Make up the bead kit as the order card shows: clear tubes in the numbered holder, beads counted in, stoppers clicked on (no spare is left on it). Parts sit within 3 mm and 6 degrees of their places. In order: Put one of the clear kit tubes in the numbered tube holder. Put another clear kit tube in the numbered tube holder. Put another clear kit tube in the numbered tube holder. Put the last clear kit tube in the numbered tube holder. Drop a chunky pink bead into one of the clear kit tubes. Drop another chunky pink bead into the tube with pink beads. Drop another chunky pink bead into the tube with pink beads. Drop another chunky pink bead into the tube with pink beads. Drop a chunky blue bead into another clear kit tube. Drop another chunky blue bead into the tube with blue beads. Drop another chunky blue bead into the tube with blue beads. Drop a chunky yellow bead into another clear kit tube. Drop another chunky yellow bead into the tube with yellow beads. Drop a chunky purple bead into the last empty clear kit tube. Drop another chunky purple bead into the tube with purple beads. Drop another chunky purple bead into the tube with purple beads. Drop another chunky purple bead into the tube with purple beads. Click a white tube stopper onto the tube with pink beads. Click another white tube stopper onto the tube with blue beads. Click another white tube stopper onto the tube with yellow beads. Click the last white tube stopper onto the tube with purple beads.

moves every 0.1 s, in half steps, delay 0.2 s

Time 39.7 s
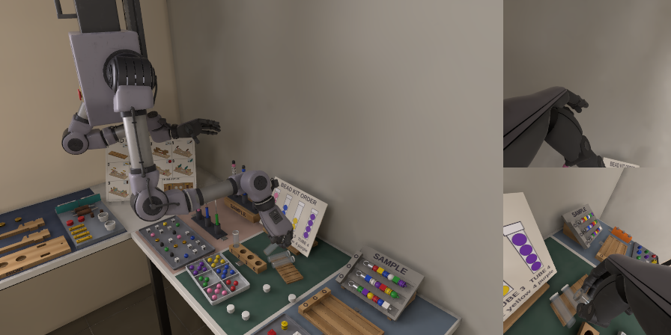C524 R517672493495595532571525434016t515530624i522561625m505561625r488541558l473539553e425622470 L451614598575522438435537434096t515512623i526395624m505394625r484394621l460398603e325611577

R459486517540468485500
R459492519540468485500r500501500l500501499
R461500517540470485500
R459508517542468485500
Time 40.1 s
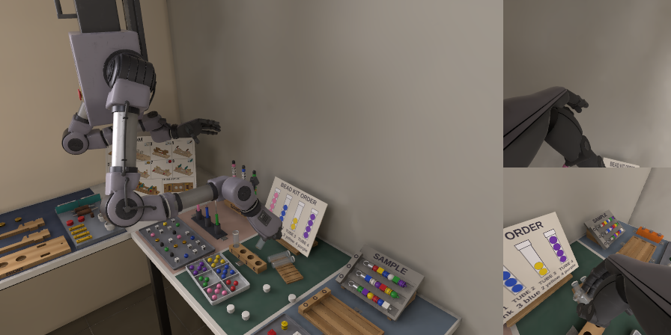C524 R508667498495583556587531462016t515530624i522561625m505561625r488542556l472539552e414614449 L451614598575522438435537434096t515512623i526395624m505394625r484394621l460398603e325611577

R461512517540470485500
R466512514538472486500
R470512513534474486500
R475510508528478488500
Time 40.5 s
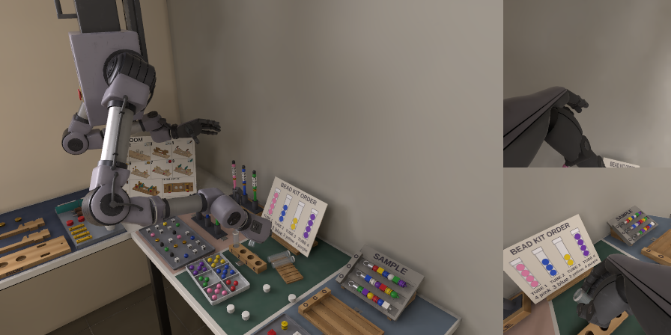C524 R499667503488564575596528492016t515530624i522561625m505561625r488543556l472540551e410605436 L451614598575522438435537434096t515512623i526395624m505394625r484394621l460398603e326611577

R477510509525480491500
R477512509525482491500
R481520508523482491500
R485528507521484491500
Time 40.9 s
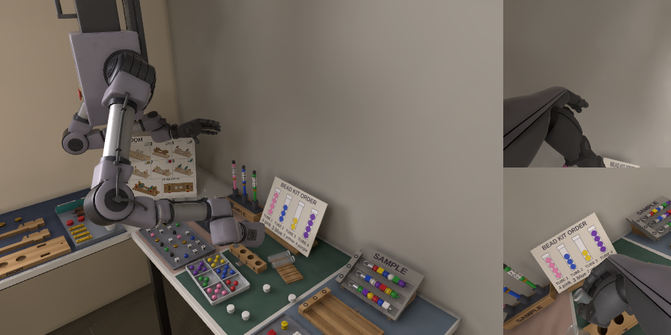C524 R493669505480551584597520511016t515530624i522561625m505561625r488543556l472540551e416600429 L451614598576522438435537433096t515512623i526395624m505394625r484394621l460398603e326611577

R493532506515490493500
R498530502
R500520498
hold
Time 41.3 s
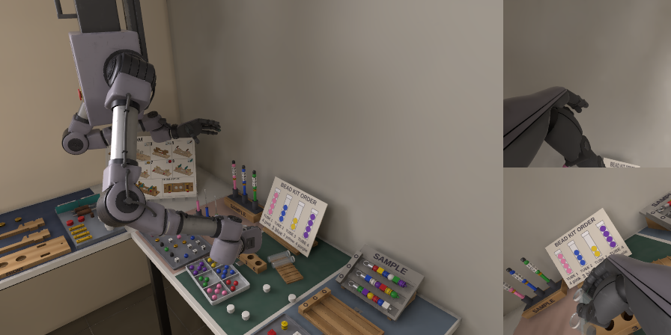C524 R489674508473539588596511524016t515530624i522561625m505561625r488543556l472540551e421603432 L451614598576522438435537433096t515512623i526395624m505394625r484394621l460398603e326611577

hold
hold
hold
R500504500
R498510500
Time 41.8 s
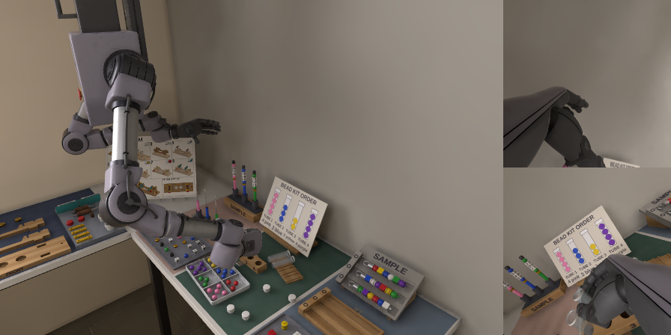C524 R489676508473539588596511524016t515530624i522561625m505561625r488543556l472540551e421604434 L451614598576522438435537433096t515512623i526395624m505394625r484394621l460398603e326611577

R498512502
R501508506
R504504507
R501506506502500500500
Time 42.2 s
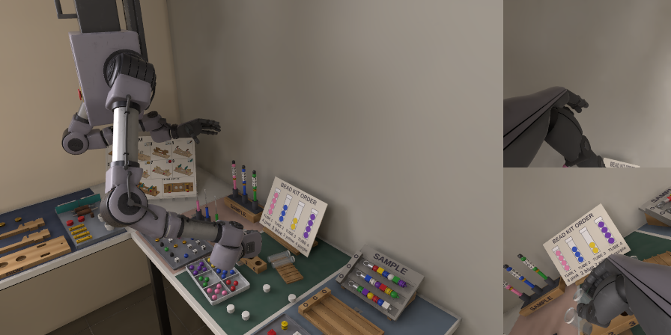C524 R489678508473539588596511524016t515530624i522561625m505561625r488543556l472540551e421605436 L451614598576522438435537433096t515512623i526395624m505394625r484394621l460398603e326611577

R498508498508498498500
R496508491514500497500
R497506488516500497500
R497506488515500495500
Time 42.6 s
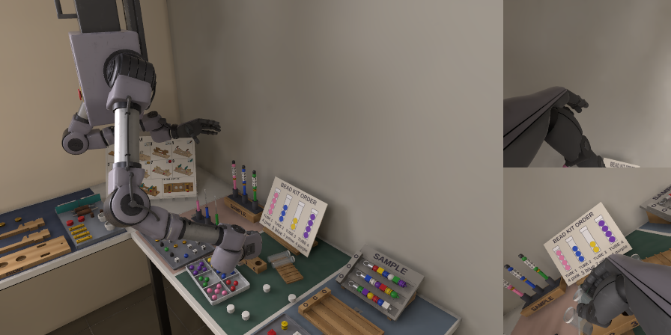C524 R489679508473536589596510525016t515530624i522561625m505561625r488543556l472540551e422607438 L451614598576522438435537433096t515512623i526395624m505394625r484394621l460398603e326611577

R498508492513500495500
R498510492512500497500
R498510492512500497500
R498510492511500495500
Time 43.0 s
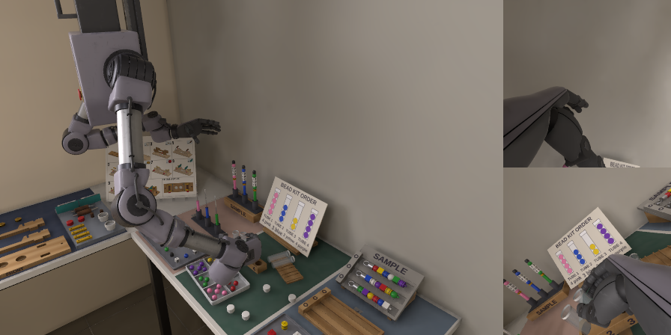C524 R488680506474528592597504526016t515530624i522561625m505561625r488543556l472540551e425609440 L451614598576522438435537433096t515512623i526395624m505394625r484394621l460398603e326611577

R498512492511500495500
R496510493510500498500
R497504497506500499500
hold
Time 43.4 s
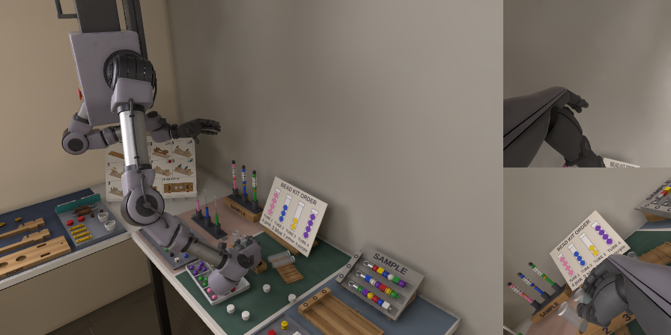C524 R488682505475520595597499526016t515530624i522561625m505561625r488543556l472540551e428611445 L451614598576522438435537433096t515512623i526395624m505394625r484394621l460398603e326611577

R500500500
hold
Rt501509498i500496499m500495498
Rt500503500i500499500m500499500
Rt500499500i500501500m500501500
hold
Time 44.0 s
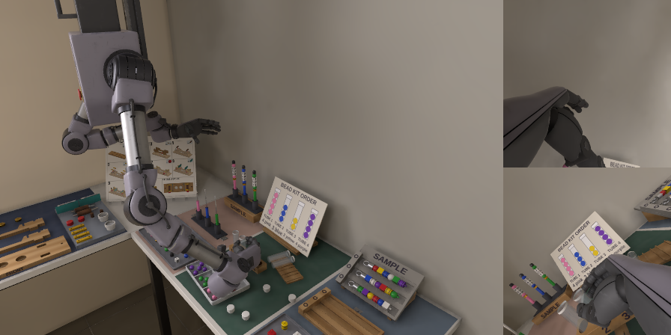C524 R488682504475518595597498526016t515530624i522561625m505561625r488543556l472540551e430612446 L451614598576522438435537433096t515512623i526395624m505394625r484394621l460398603e326611577

Rt500499500i500501500m500501500
Ri500501500m500501500
Rt500497500i500503500m500504500
Rm500503500
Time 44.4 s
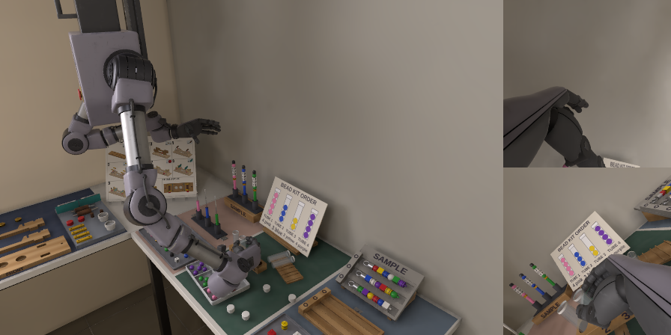C524 R488682504475518595597498526020t514528624i522563625m505562625r488543556l472540551e430612446 L451614598576522438435537433096t515512623i526395624m505394625r484394621l460398603e326611577

Ri500503500m500504500r500499502l500499502
Rt501500500i500503500m500503500r500499505l501498505
R502494498r500499505l501497506
R504474491r500499506l500498505
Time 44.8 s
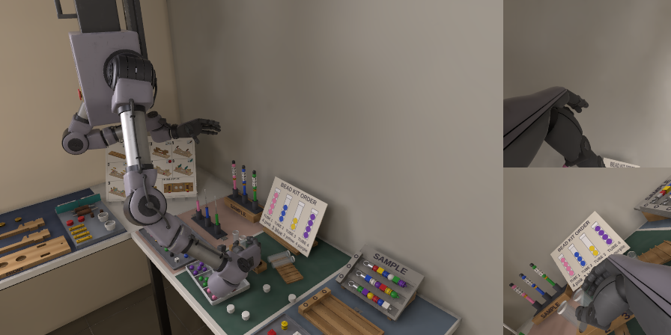C524 R488682504475518595597498526026t514525624i522566625m505566625r488542557l472540552e430612446 L451614598576522438435537433096t515512623i526395624m505394625r484394621l460398603e326611577

R506454482496502501500r500499505l500500504
R516448480485510507500r500499504
R523456485474520514500
R525470492467524519500l500500501
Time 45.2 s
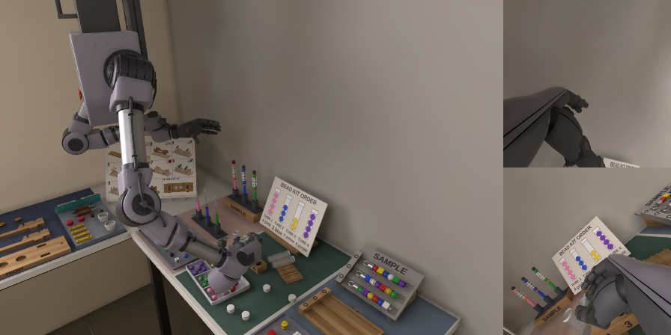C524 R489676502476521595597500524027t515526624i522568625m505568625r489541564l473538558e427609441 L451614598576522438435537434096t515512623i526395624m505394625r484394621l460398603e326611577

R524482497465526520500r500500501
R520490500474520514500
R516490500483516508500
R513492501487512505500i500501500
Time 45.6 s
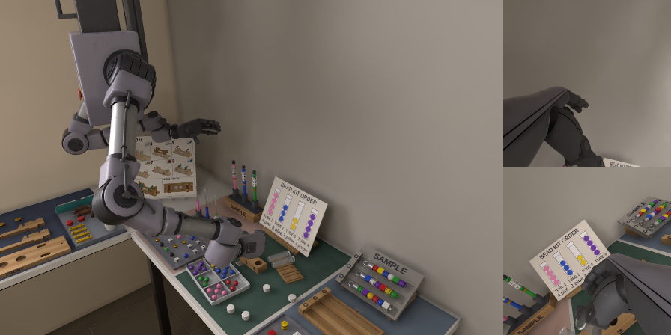C524 R495671500488540591598516506027t515526624i522568625m505568625r489540566l473538559e422597427 L451614598576522438435537434096t515512623i526395624m505394625r484394621l460398603e326611577

R513490501487510505500
R513492501487512507500
R513494501485514507500
R515494501482516510500
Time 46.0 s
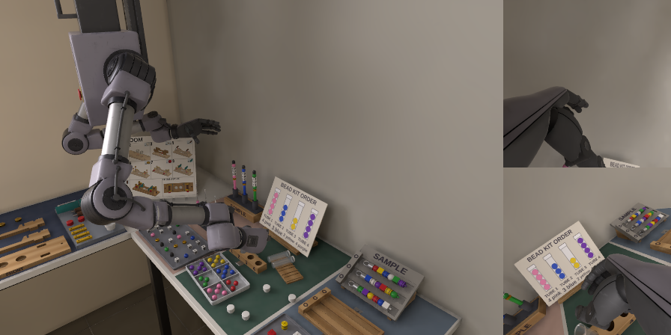C524 R497670500492548587598520498028t515526624i522568625m505568625r489540566l473538559e415598428 L451614598576522438435537433096t515512623i526395624m505394625r484394621l460398603e326611577

R518492500476518513500
R524492499472520514500
R529492500468524515500
R533494499463530518500
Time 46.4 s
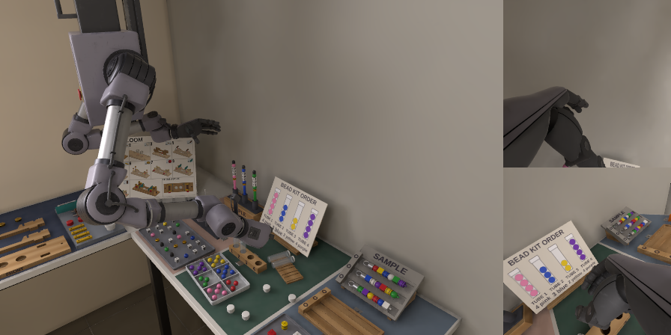C524 R501668500498561579595527482028t515526624i522569625m505568625r489540566l473538559e409603434 L451614598576522438435537433096t515512623i526395624m505394625r484394621l460398603e326611577

R536498498460532521500
R538504496460530521500
R538512496460530521500
R536520496460530521500
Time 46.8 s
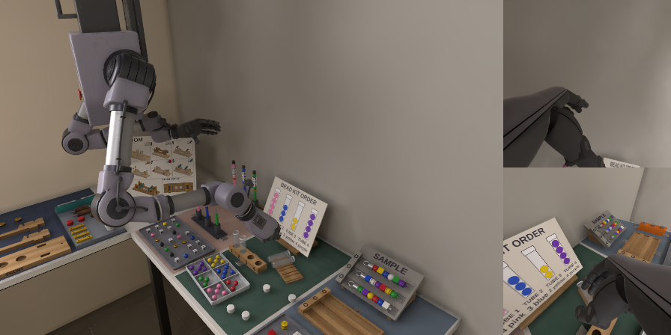C524 R509667498503580560584530455028t515526624i522569625m505568625r489540566l473538559e409612447 L451614598576522438435537433096t515512623i526395624m505394625r484394621l460398603e326611577

R536524498460528521500
R536524498460528523500
R538526498458530524500
R538526498458530524500
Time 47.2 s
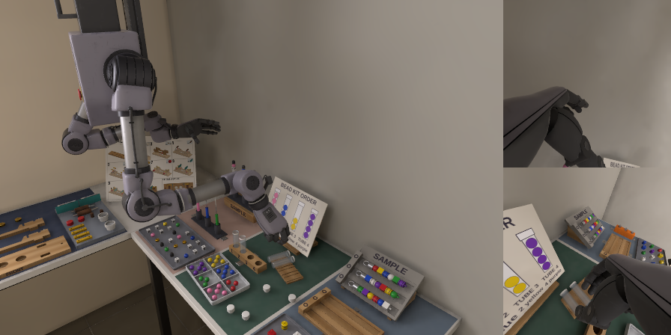C524 R517671496501594534567525430028t515526624i522569625m505568625r489540566l473538560e419622469 L451614598576522438435537433096t515512623i526395624m505394625r484394621l460398603e326611577

R538528498460528523500
R536532496462526521500
R528548498469520517500
R518560498480514511500
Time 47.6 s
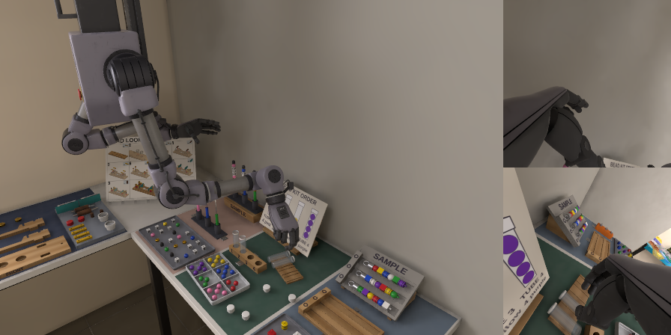C524 R523676495491599510549513414028t515526624i522569625m505568625r489540566l473538560e436623489 L451614598576522438435537433096t515512623i526395624m505394625r484394621l460398603e326611577

R506552499491506504500
R500536500
R500520500500500500500
hold
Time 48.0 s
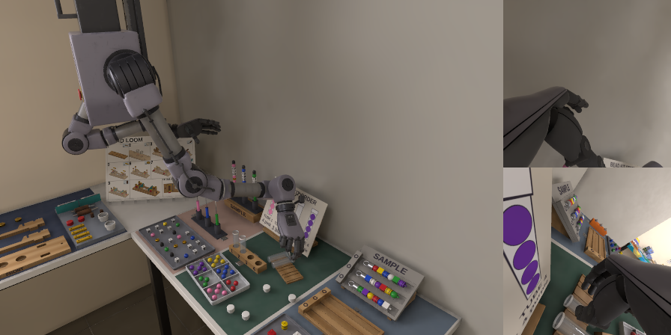C524 R527688494483598495539502408028t515526624i522569625m505568625r489540566l473538560e449619499 L451614598576522438435537433096t515512623i526395624m505394625r484394621l460398603e326611577

hold
hold
Rt500502500i500499500m500498500
R498504500t500501500i500501500m500499500
R498508502t500505499i500498500m500497499r500500499l500500499
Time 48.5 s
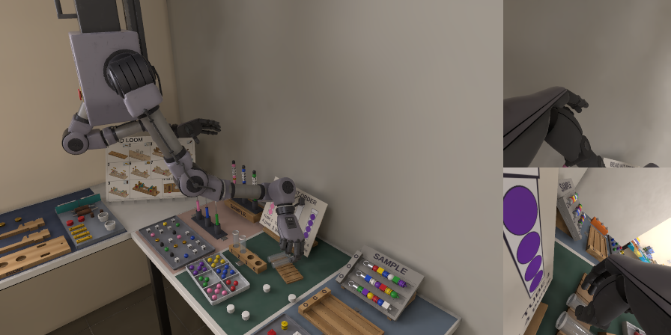C524 R528689494483598495539502408028t515526624i522569625m505568625r489540566l473538560e449619499 L451614598576522438435537433096t515512623i526395624m505394625r484394621l460398603e326611577

R497512505500498500500t500501500i500499500m500499500r500499500l500499500
R499512504i500501500l500499500
R498510502t500504499i500499499m500498499r500500499l500500499
R498510500t500500501i500498500m500499500r500501500l500501500
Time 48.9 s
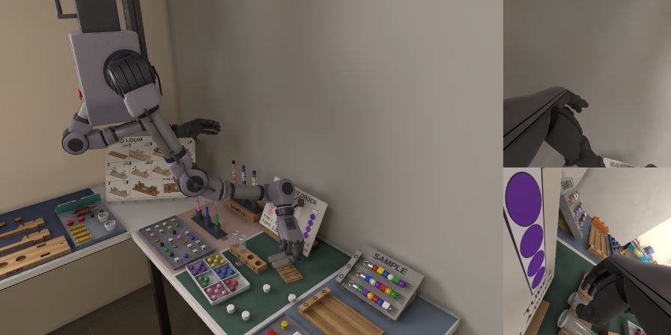C524 R527691494483598495539502408023t515529624i522567625m505566625r489540566l473538559e449619500 L451614598576522438435537433096t515512623i526395624m505394625r484394621l460398603e326611577

R500512500t500503499i500498500m500498499
R500512500t500504499i500498500m500498500r500500498l500500499
R500508500t500498500i500499500m500501500r500499500l500500501
Rm500502501
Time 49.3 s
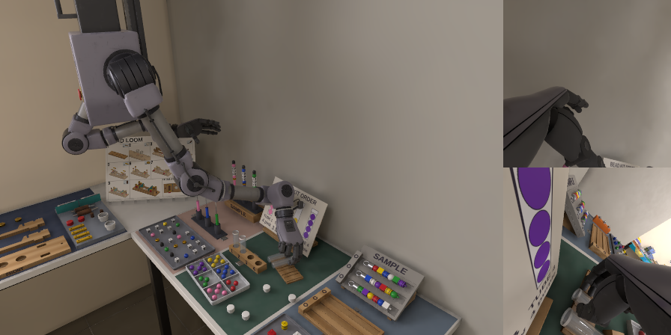C524 R527693495483598495539502408021t515530624i522566625m505565625r489540566l473538559e450619501 L451614598576522438435537433096t515512623i526395624m505394625r484394621l460398603e326611577

Rt500496501i500500501r500500502l500500501
Rt500496502
Rt500496501m500499500
Rt500498501i500497500m500496500
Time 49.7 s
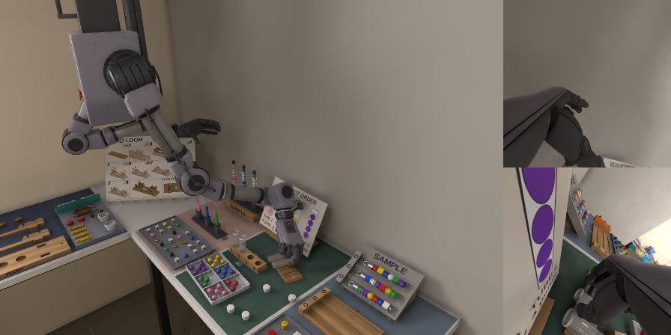C524 R527694494483598495539502408021t515530624i522565625m505566625r489540566l473538560e450618501 L451614598576522438435537433096t515512623i526395624m505394625r484394621l460398603e326611577

Ri499495500m500495500
Ri499495500m500495500
Ri499494500m500495500
Rt501504499i500498499m500499499
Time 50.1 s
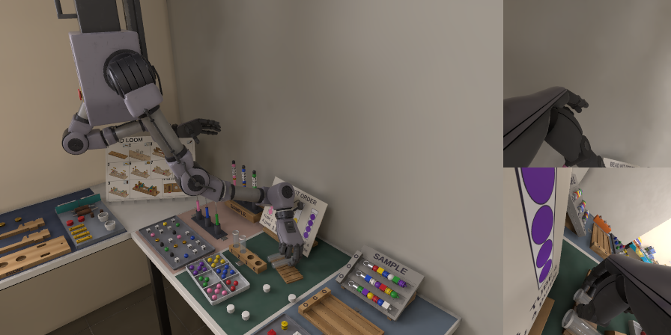C524 R527694494483598495539502408019t514529625i522563626m505563625r489540566l473538560e450618501 L451614598576522438435537433096t515512623i526395624m505394625r484394621l460398603e326611577

Rt501510498i500497499m500498499r500500498l500500499
Rt502516496i500495498m500496498r500500497l500500497
R500498500t502517495i499493497m500494497
R500480500i499492497m500493497r500500497
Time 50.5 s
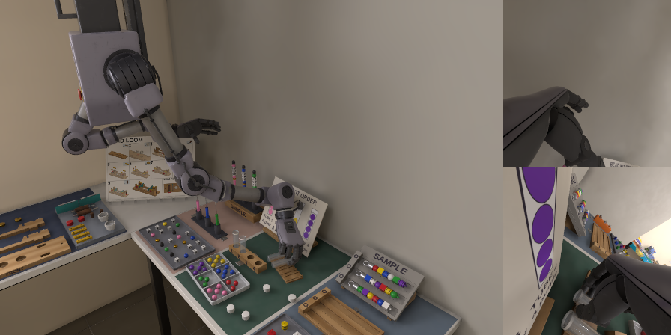C524 R527694495483598495539502408018t514528625i522561626m505561625r489540566l473538559e450618501 L451614598576522438435537433096t515512623i526395624m505394625r484394621l460398603e326611577

R500456498500498500500i499491497r500500497l500500498
R494438499507492496500l500500498
R484430500519484492500r500500497l500500498
R473442498528478490500l500500498
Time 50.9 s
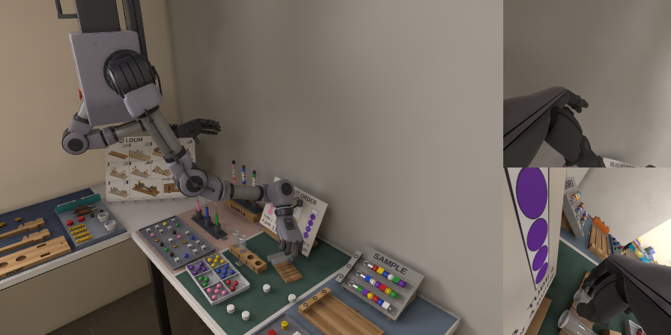C524 R527690495483598495540502408016t515530624i522561625m505561625r489540562l473538556e448619500 L451614598576522438435537433096t515512623i526395624m505394625r484394621l460398603e326611577

R469458499534472486500r500501497l500501498
R467466501537468484500
R467468499539468483500r500501498l500501498
R467468499539468483500
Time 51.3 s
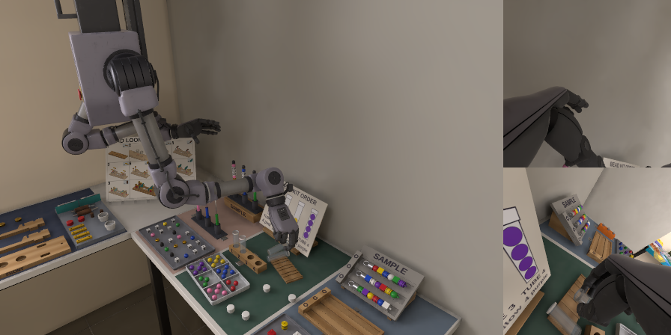C524 R522677495491599511554515417016t515530624i522561625m505561625r489540559l473538554e434623488 L451614598575522438435537434096t515512623i526395624m505394625r484394621l460398603e326611577

R469470501539468483500t501515496r500501498l500501498
R469474501540468485500
R469480499540468485500
R469488501540468485500
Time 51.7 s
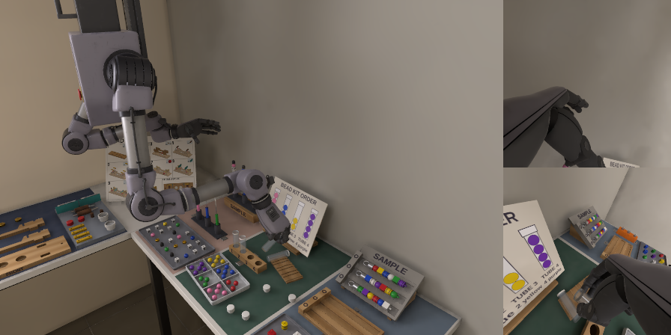C524 R516670496497593537574527439016t515530624i522561625m505561625r488542557l473539552e420621467 L451614598575522438435537434096t515512623i526395624m505394625r484394621l460398603e325611577

R469496501540468485500
R469502501539468483500
R471508500539470483500
R475510499536474486500
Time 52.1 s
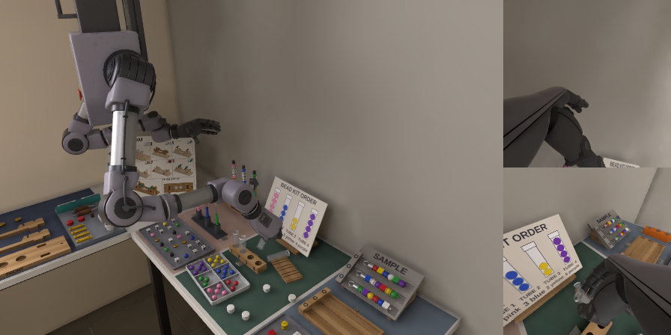C524 R508667498494579561589532468016t514530624i522561625m505561625r488542556l472540551e414610442 L451614598575522438435537434096t515512623i526395624m505394625r484394621l460398603e325611577

R479510498532476487500
R483510498528478488500
R485510495525480491500
R487510497523482491500
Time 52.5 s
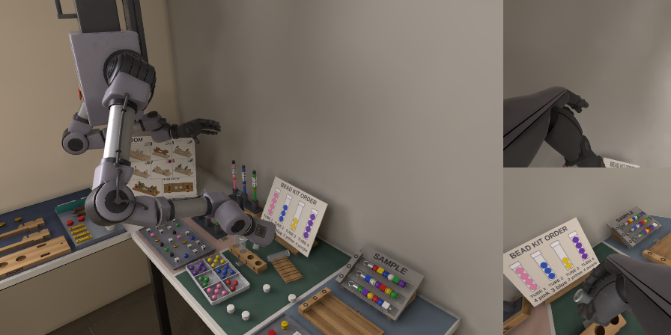C524 R502668499487562577596527495016t514530624i522561625m505561625r488542556l472540551e416600430 L451614598575522438435537434096t515512623i526395624m505394625r484394621l460398603e326611577

R489508496521484491500
R489512498521484491500
R489522498521482491500
R492530500519484492500
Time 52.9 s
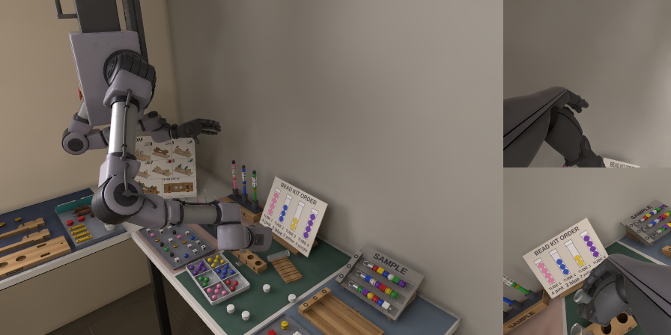C524 R498669499479549585597519513016t514530624i522561625m505561625r488542556l472540551e424595425 L451614598576522438435537433096t515512623i526395624m505394625r484394621l460398603e326611577

R496532501511492495500
R498526500504498499500
R500514498
Rt503515495r500501500l500501500
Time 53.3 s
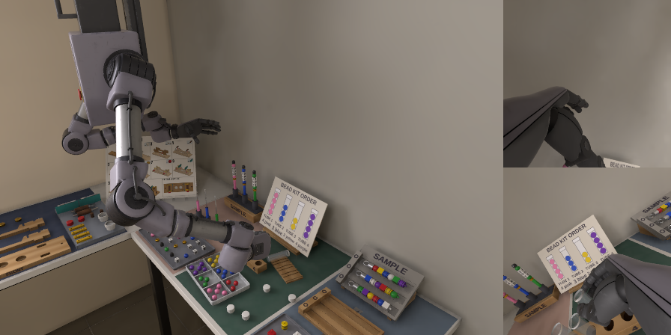C524 R496674500473539588596512524016t514530624i522561625m505561625r488542556l472540551e427601431 L451614598576522438435537433096t515512623i526395624m505394625r484394621l460398603e326611577

hold
hold
R498502500
R498508500
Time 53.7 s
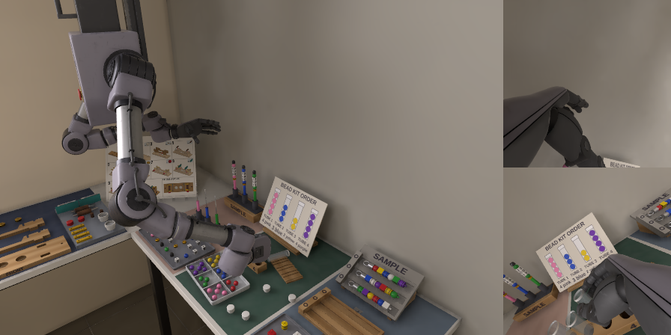C524 R496676499473539588596512524016t514530624i522561625m505561625r488543556l472540551e428602432 L451614598576522438435537433096t515512623i526395624m505394625r484394621l460398603e326611577

R498512500
R501508504
R504506507
R504506507502500500500
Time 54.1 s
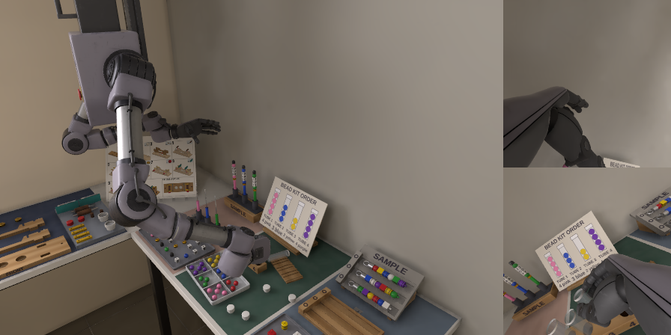C524 R495677500473539588596512524016t515530624i522561625m505561625r488543556l472540551e428603433 L451614598576522438435537433096t515512623i526395624m505394625r484394621l460398603e326611577

R500506502508500498500
R497506495511500495500
R495508489515500495500
R497506488515500495500
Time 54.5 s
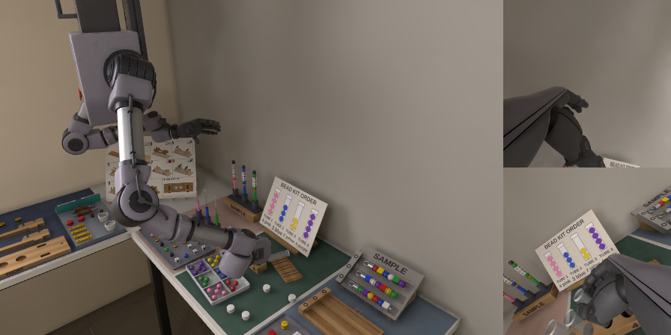C524 R496678501473537589596511525016t515530624i522561625m505561625r488543556l472540551e428605436 L451614598576522438435537433096t515512623i526395624m505394625r484394621l460398603e326611577

R498508490514500497500
R498510490514500497500
R498510492512500497500
R498510492509500496500
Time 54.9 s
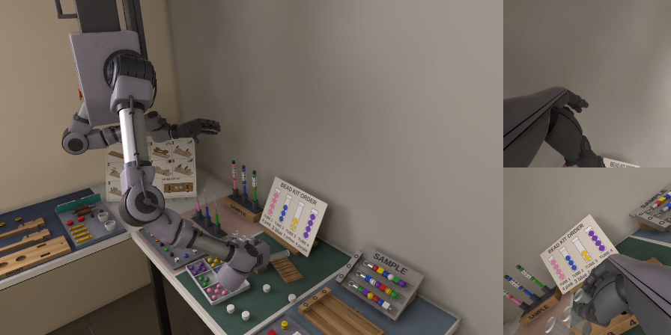C524 R495680498474529592597505525016t515530624i522561625m505561625r488543556l472540551e431607439 L451614598576522438435537433096t515512623i526395624m505394625r484394621l460398603e326611577

R498510492511498495500
R496510493512498497500
R497506497508500498500
hold
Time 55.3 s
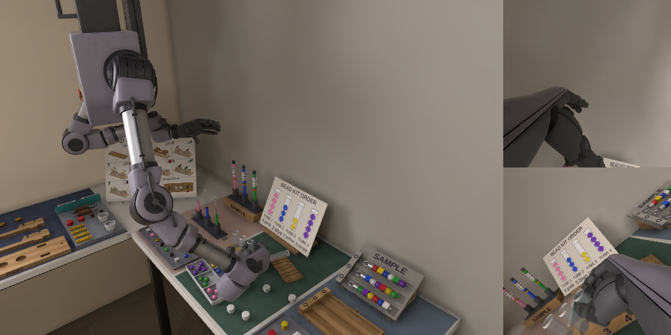C524 R495682497475521594597500526016t515530624i522561625m505561625r488543556l472540551e435610444 L451614598576522438435537433096t515512623i526395624m505394625r484394621l460398603e326611577

hold
hold
Rt501513497i499493498m500494498
Rt500505499i500497499m500497499
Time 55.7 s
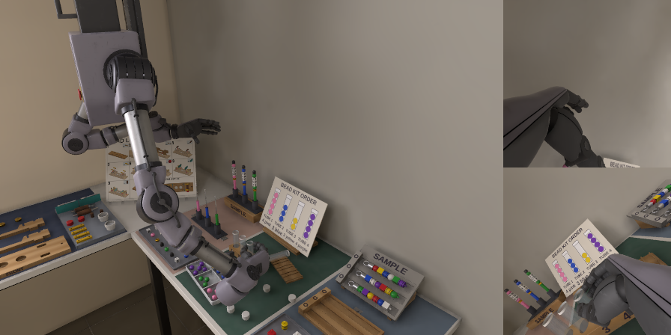C524 R494682496475518595597498526016t515530624i522561625m505561625r488543556l472540551e438611447 L451614598576522438435537433096t515512623i526395624m505394625r484394621l460398603e326611577

Rt500499500i500501500m500501500
hold
Ri500501500m500501500
Rt501500500i500501500m500501500
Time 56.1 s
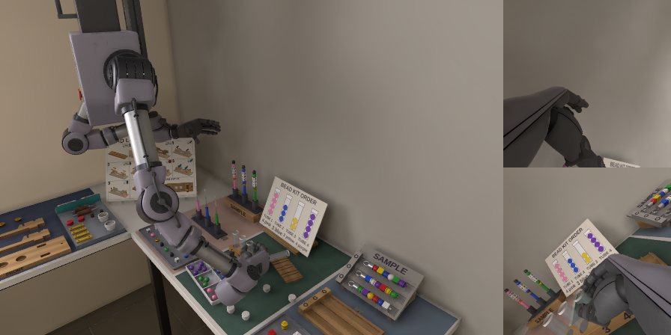C524 R494682496475518595597498526018t514529624i522561625m505561625r488543556l472540551e437611447 L451614598576522438435537433096t515512623i526395624m505394625r484394621l460398603e326611577

Rt500498500i500502500m500502500
Rt500495500i500504500m500504500
Rt500496500
Rt500499500i500504500m500504500r500498504l500498504
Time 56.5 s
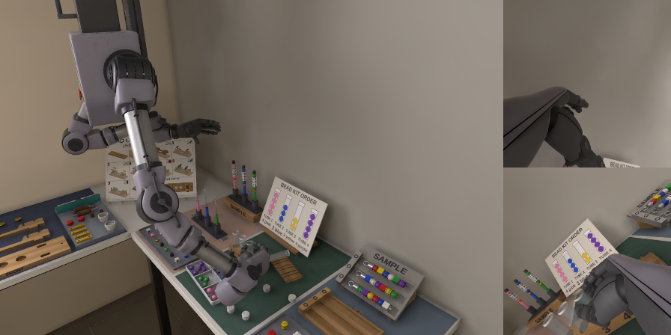C524 R494682496475518595597498526021t515528624i522563626m505563625r488543556l472540551e437611447 L451614598576522438435537433096t515512623i526395624m505394625r484394621l460398603e326611577

R500498500r500499505l501497505
R503480493r500499505l501498506
R507458484498502500500r500499506l500499505
R512450481489508505500
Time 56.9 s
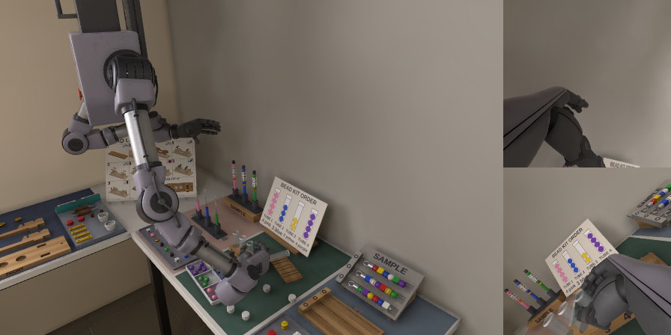C524 R494682496475518595597498526028t515525624i522568626m505568625r488542559l473539554e437611447 L451614598576522438435537433096t515512623i526395624m505394625r484394621l460398603e326611577

R514454491478516511500r500499504
R517464504469524517500l500500501
R517478513463528520500
R515486511469524517500
